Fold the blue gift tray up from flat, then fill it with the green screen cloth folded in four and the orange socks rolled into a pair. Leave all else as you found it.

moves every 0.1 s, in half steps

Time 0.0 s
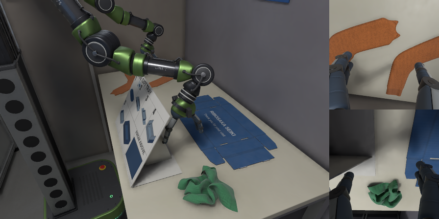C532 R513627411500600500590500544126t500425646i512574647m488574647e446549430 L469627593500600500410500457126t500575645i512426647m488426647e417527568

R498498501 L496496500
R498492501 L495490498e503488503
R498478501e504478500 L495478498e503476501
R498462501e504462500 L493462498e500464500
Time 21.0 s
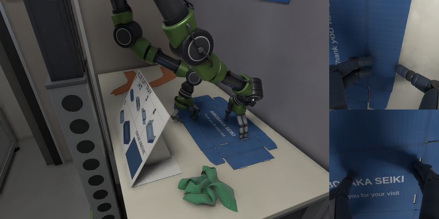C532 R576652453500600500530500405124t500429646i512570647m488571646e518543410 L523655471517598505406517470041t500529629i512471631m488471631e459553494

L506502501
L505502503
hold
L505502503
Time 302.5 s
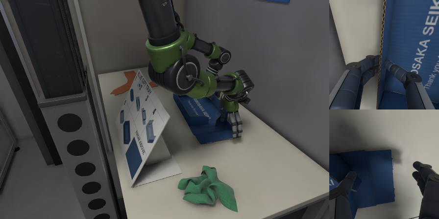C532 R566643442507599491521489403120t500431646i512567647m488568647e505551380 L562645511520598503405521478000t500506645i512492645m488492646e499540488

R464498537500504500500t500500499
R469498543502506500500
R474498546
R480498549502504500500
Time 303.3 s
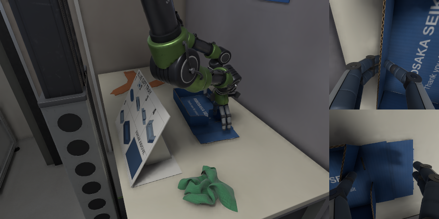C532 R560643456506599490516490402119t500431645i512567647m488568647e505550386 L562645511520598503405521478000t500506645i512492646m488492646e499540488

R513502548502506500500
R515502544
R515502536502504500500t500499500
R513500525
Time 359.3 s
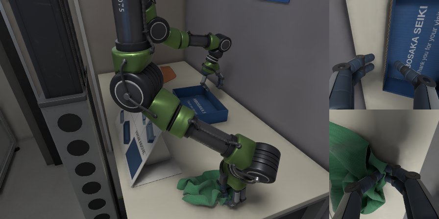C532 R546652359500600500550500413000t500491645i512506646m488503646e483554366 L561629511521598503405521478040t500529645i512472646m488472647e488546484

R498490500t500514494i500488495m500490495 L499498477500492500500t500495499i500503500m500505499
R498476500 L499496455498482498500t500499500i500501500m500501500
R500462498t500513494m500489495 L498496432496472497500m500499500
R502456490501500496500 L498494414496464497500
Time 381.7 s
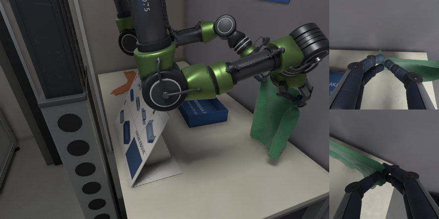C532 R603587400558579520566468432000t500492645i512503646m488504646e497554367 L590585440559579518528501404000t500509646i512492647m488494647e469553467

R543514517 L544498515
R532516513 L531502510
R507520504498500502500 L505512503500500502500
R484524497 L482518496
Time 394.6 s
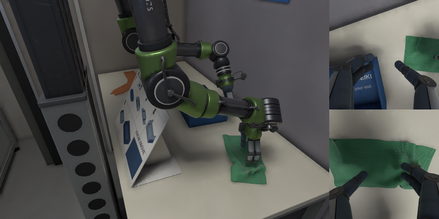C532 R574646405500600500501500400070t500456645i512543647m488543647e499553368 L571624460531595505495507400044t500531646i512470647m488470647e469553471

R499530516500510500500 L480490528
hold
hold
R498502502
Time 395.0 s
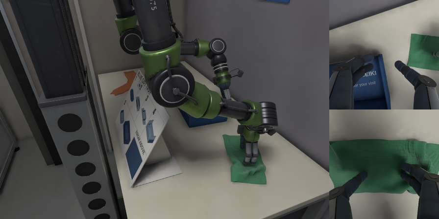C532 R574651408499600500496500400070t500456645i512543647m488543647e501553369 L568623465530595507497509400044t500531646i512470647m488470647e467553472

hold
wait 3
R498500500
R498502500
hold
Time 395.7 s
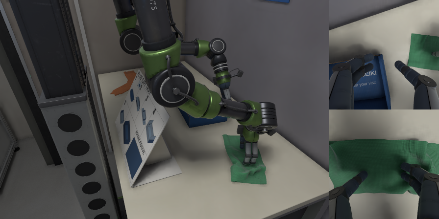C532 R574651408500600500496500400070t500456645i512543647m488543647e501553369 L568623465530595508497509400044t500531646i512470647m488470647e467553472

hold
R498500500
R498502500
hold
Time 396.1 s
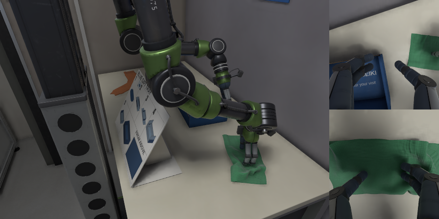C532 R574651408500600500496500400070t500456645i512543647m488543647e501553369 L568623465530595508497509400044t500531646i512470647m488470647e467553472

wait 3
Rt500504500i500496500m500496500
R498500500t500505500i500495500m500495500
R498502500t500505500
Rt500505500i500495500m500495500
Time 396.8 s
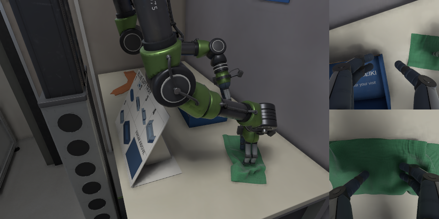C532 R574652408500600500496500400062t500460645i512539647m488540647e501553369 L568623465530595508497509400044t500531646i512470647m488470647e467553472

Rt500505500i500495500m500495500
R498502500t500505500i500495500m500495500
Rt500505500i500495500m500495500
R498504500t500505500i500495500m500495500
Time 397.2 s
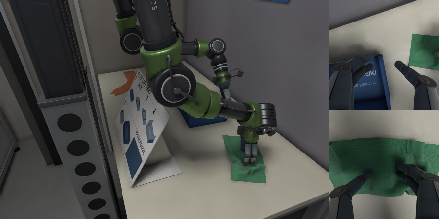C532 R574652408500600500496500400054t500465645i512535647m488536647e502553369 L568623465530595508497509400044t500531646i512470647m488470647e467553472

Rt500505500i500495500m500495500
Rt500505500i500495500m500495500
R496502499t500505500i500495500m500495500
Rt500505500i500495500m500495500
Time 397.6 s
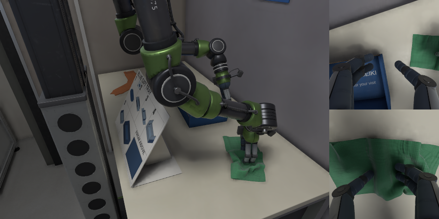C532 R574652408500600500496500400043t500470645i512530646m488531647e502553369 L568623465530595508497509400044t500531646i512470647m488470647e467553472

Rt500505500i500495500m500495500
Rt500505500i500495500m500495500
Rt500505500i500495500m500495500
Rt500505500i500495500m500495500
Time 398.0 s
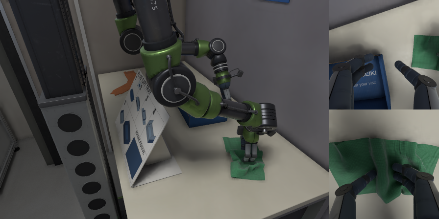C532 R574652408500600500496500400032t500476645i512525646m488526646e502553369 L568623465530595508497509400044t500531646i512470647m488470647e467553472

Rt500505500i500496500m500495500
R498504500t500505500i500496500m500495500
Rt500504500i500496500m500495500
Rt500504500i500496500m500496500
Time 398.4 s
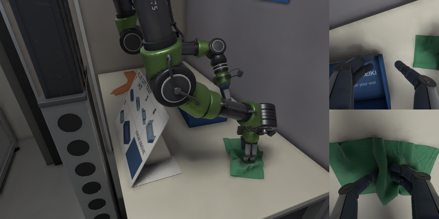C532 R574652408500600500496500400022t500481645i512521646m488521646e502553370 L568623465530595508497509400044t500531646i512470647m488470647e467553472

R496502499t500504500i500496500m500496500
Rt500504500i500496500m500496500
Rt500504500i500496500m500496500
R496504499t500504500i500496500m500496500
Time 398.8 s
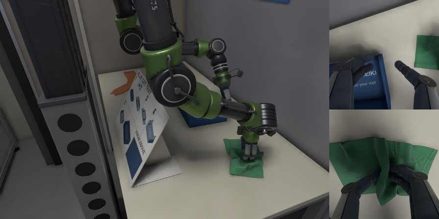C532 R574652408500600500496500400014t500486645i512516646m488516646e502553369 L568623465530595507497509400044t500531646i512470647m488470647e467553472

Rt500504500i500496500m500496500
Rt500504500i500496500m500496500
Rt500504500i500496500m500496500
R496502499t500504500i500496500m500496500
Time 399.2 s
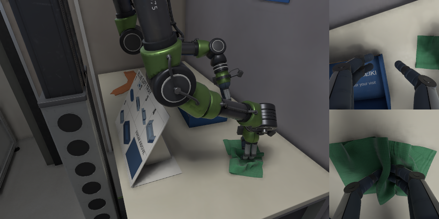C532 R574652408500600500496500400005t500490645i512512646m488512646e502553369 L568623465530595508497509400044t500531646i512470647m488470647e467553472

Rt500504500i500496500m500496500
R496504499t500504500i500496500m500495500
Rt500505500i500495500m500495500
R496504499t500503500i500495500m500494500
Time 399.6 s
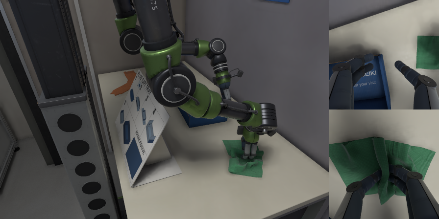C532 R574652408500600500496500400000t500492646i512509647m488510647e502553369 L568623465530595508497509400044t500531646i512470647m488470647e467553472

R496504499t500500499i500494500m500499500
R496504499t500500499i500493499m500499499
Ri500493499
R496502499t500504499i500497499m500496499
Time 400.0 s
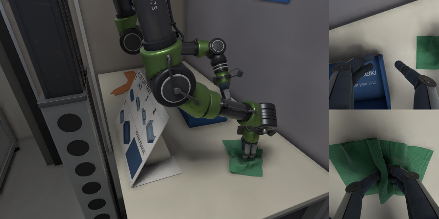C532 R574651408500600500496500400000t500491646i512505647m488509647e502553369 L568623465530595508497509400044t500531646i512470647m488470647e467553472

Rt500508497i500496498m500494498
Rt500511496i500494497m500491497
hold
Ri500493497
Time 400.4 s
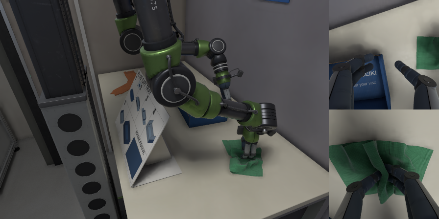C532 R574651408500600500496500400000t500492646i512506647m488508647e501553369 L568623465530595508497509400044t500531646i512470647m488470647e467553472

R496504499
hold
hold
R496502499
hold
hold
R496504499
hold
hold
R496502499
hold
hold
R496504499
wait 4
R498496500t500514493i500490495m500489495
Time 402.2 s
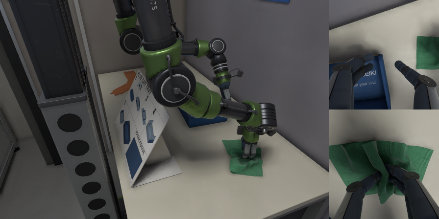C532 R574652408500600500496500400000t500492646i512506647m488508647e501553369 L568623465530595508497509400044t500531646i512470647m488470647e467553472

R496492499t500518491i500486494m500486494
R496480499i500486493
R498468500t500517491m500486494
R498458500
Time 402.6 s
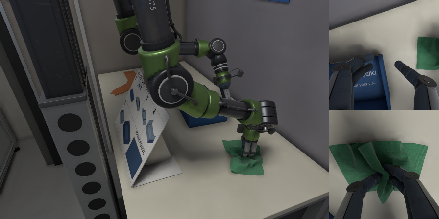C532 R574649408500600500496500400000t500493645i512505647m488507647e500553369 L568623465530595508497509400044t500531646i512470647m488470647e467553472

R498452500
R498450500
R498450500
R500450500
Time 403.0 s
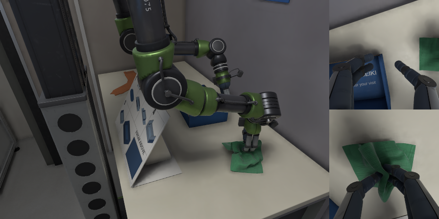C532 R574641408500600500496500400000t500494645i512505647m488507647e496554368 L568623465530595508497509400044t500531646i512470647m488470647e467553472

R498450500
R498450500
R498450500
R498448500
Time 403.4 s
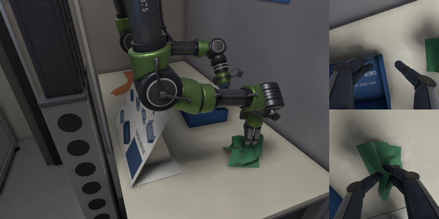C532 R574633408500600500496500400000t500494645i512505647m488507647e494554367 L568623465530595508497509400044t500531646i512470647m488470647e467553472

R498450500
R498450500
R498450500500498500500
R496450501500496498500
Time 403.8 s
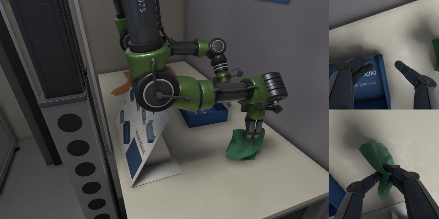C532 R574626408500600500496500400000t500494645i512505647m488507647e492554367 L568623465530595508497509400044t500531646i512470647m488470647e467553472

R496450501501492496500
R493450503501490496500
R493450503501488496500
R493450503501488496500
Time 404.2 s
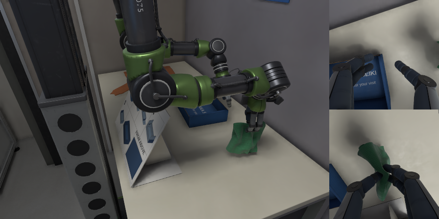C532 R574618408502600501501501400000t500494645i512505647m488507647e490554366 L568623465530595508497509400044t500531646i512470647m488470647e467553472

R493450503501486494500
R493450503501486494500
R495450503501486494500
R495450503501488496500
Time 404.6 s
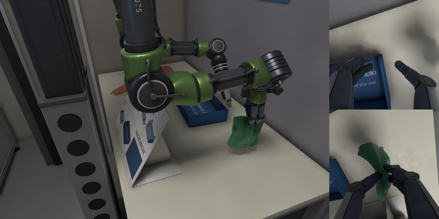C532 R573612409505600501508501400000t500494645i512505647m488506647e489554366 L568623465530595508497509400044t500531646i512470647m488470647e467553472

R495452503501488496500
R496462501
R496472501500494498500
hold
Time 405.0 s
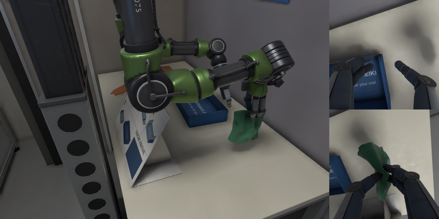C532 R573605409506600502513501401000t500494645i512505647m488506647e489554366 L568623465530595508497509400044t500531646i512470647m488470647e467553472

hold
R498496500
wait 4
B500501500
B500506500
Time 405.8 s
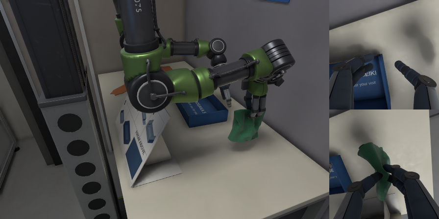C532 R573604409506600502513501401000t500494645i512505647m488506647e489554366 L568623465530595508497509400044t500531646i512470647m488470647e467553472

B500515500
B500525500
B500535500
B500544500
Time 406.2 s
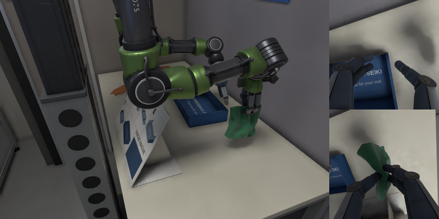C532 R571605414506600503513502401000t500494645i512505647m488506647e486554374 L566623471530595508497509400044t500531646i512470647m488470647e464553480

B500551500
B500557499
L498498500 B500562499
B500566499
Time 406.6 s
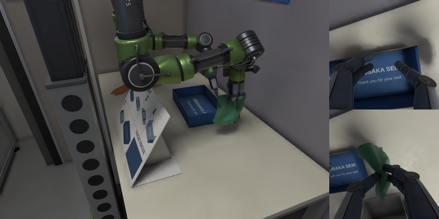C532 R563604439506600502513501401000t500494645i512505647m488506647e479554396 L558623495530595508497509400044t500531646i512470647m488470647e457553502

B500569500
B500570500
B500569500
B500567500
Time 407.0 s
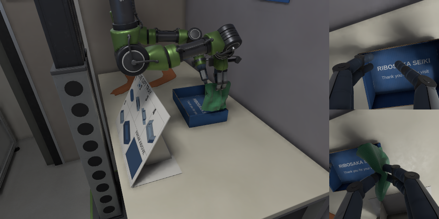C532 R554604466506600502513501401000t500494645i512505647m488506647e470554423 L550623523530595507497509400044t500531646i512470647m488470647e449553529

B500564500
B500559500
B500553499
B500546500
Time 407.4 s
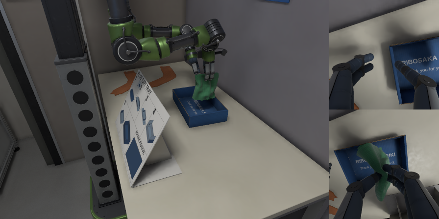C532 R547604491506600502513501401000t500494645i512505647m488506647e463554447 L542623547530595507497509400044t500531646i512470647m488470647e441553553

B500538500
B500529500
B500520499
B500510500
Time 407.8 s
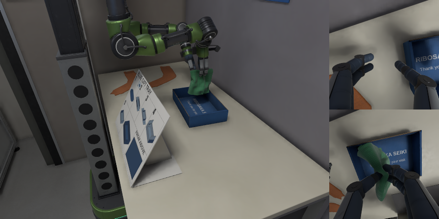C532 R543604503506600502513501401000t500494645i512505647m488506647e459554459 L539623559530595507497508400044t500531646i512470647m488470647e438553565

hold
hold
hold
hold
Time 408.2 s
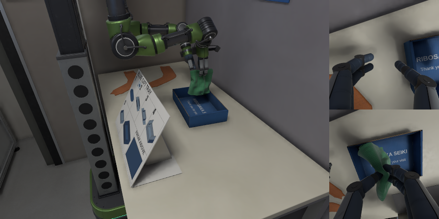C532 R543604502506600502513501401000t500494645i512505647m488506647e459554460 L539623559530595508497509400044t500531646i512470647m488470647e437553566

hold
hold
hold
hold
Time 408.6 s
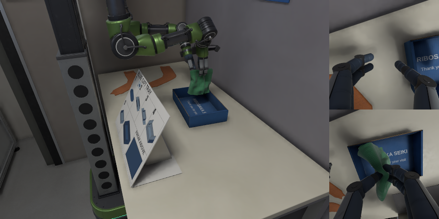C532 R543604503506600502513501401000t500494645i512505647m488506647e459554460 L538623559530595507497509400044t500531646i512470647m488470647e437553566

hold
hold
hold
hold
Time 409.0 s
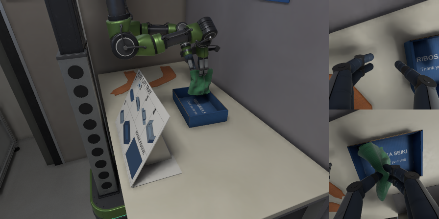C532 R543604503506600502513501401000t500494645i512505647m488506647e459554460 L539623559530595507497509400044t500531646i512470647m488470647e437553566

hold
R495502503
R494506507500498500500
R489516514500496500500
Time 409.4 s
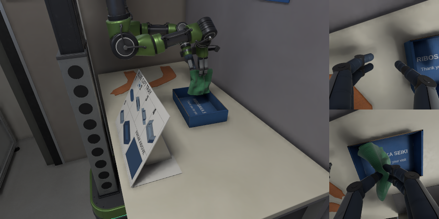C532 R543605503506600502513501401000t500494645i512505647m488506647e459554460 L539623559530595507497509400044t500531646i512470647m488470647e437553566

R486524520500494502500
R482532527500494502500
R482536529500494502500
R481536531498492502500
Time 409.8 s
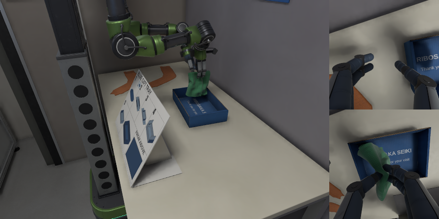C532 R541609507505600502516501401000t500494645i512505647m488506647e459554460 L539623559530595507497509400044t500531646i512470647m488470647e437553566

R481538531498492502500
R479536531500492502500
R480538529500492502500
R481538525
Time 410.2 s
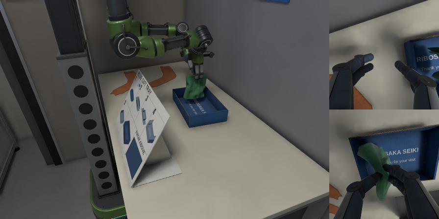C532 R538615512504600501520500402000t500494645i512505647m488506647e460554461 L539623559530595507497509400044t500531646i512470647m488470647e437553566

R483540521502494502500
R488542508504496503500
R493544496507496504500
R497542483510498502500
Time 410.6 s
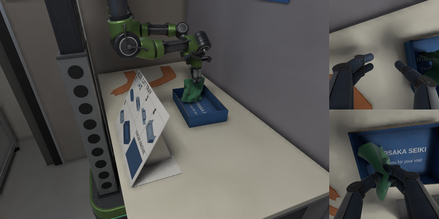C532 R536621514503600502523501403000t500494645i512505647m488506647e460554461 L539623559530595507497509400044t500531646i512470647m488470647e437553566

R501540476512500502500
R502536468512500502500
R506532460512500502500
R509530457512500502500
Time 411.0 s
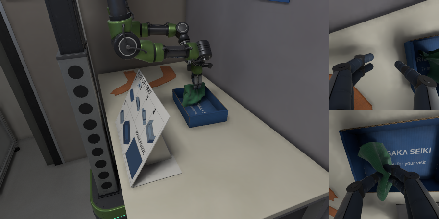C532 R537628510501600509523508403000t500494645i512505647m488506647e460554461 L539623559530595507497509400044t500531646i512470647m488470647e437553566

R509528457512500502500
R509528457512500502500
R508528459512500502500
R508530459510500502500
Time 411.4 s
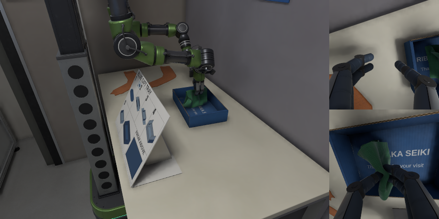C532 R538632503500599515523515404000t500494645i512505647m488506647e462554461 L539623559530595507497509400044t500531646i512470647m488470647e437553566

R508532459508500502500
R508532459508500502500
R506532458508500502500
R506532460508500502500
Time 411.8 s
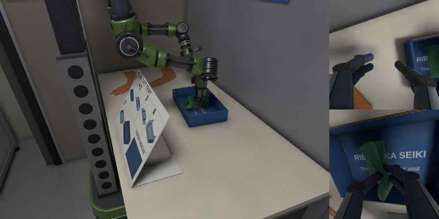C532 R540637498499598519523519405000t500494645i512505647m488506647e465554460 L539623559530595507497509400044t500531646i512470647m488470647e437553566

R508532461506500501500
R508534463506500501500
R508534463
R508532463504498501500
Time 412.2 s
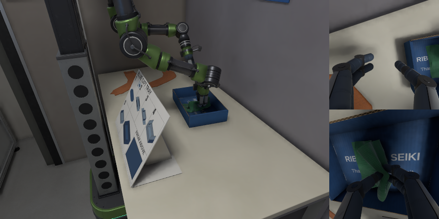C532 R541643491498597524523524405000t500494645i512505647m488506647e470553460 L539623559530595507497509400044t500531646i512470647m488470647e437553566

R505532464504498501500
R506524471
R502518480502500500500
R502510488
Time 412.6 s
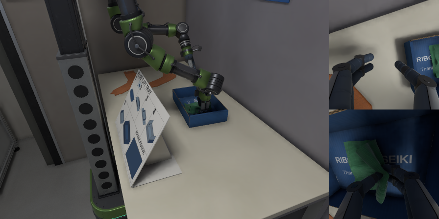C532 R542647486497597526523526406000t500494645i512505647m488506647e475552459 L539623559530595507497509400044t500531646i512470647m488470647e437553566

hold
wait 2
R498498500
hold
hold
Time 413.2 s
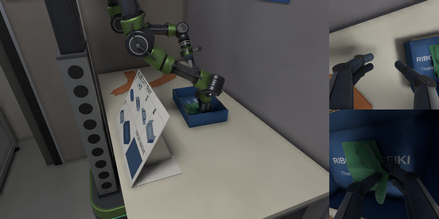C532 R543648485497597525523525406000t500494645i512505647m488506647e475552458 L539623559530595507497509400044t500531646i512470647m488470647e437553566

hold
R498498500504500501500
R498500500510500502500
R499500496518500504500
R499502494525500505500
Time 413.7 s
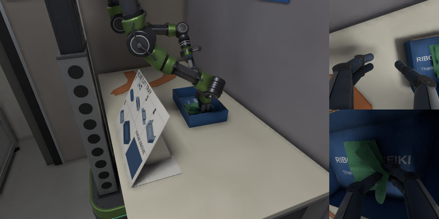C532 R542648485496596529523529407000t500494645i512505647m488506647e477552458 L539623559530595507497509400044t500531646i512470647m488470647e437553566

R502502492531498506500
R502502492533498507500
R501500494529498506500
R499500496521500506500
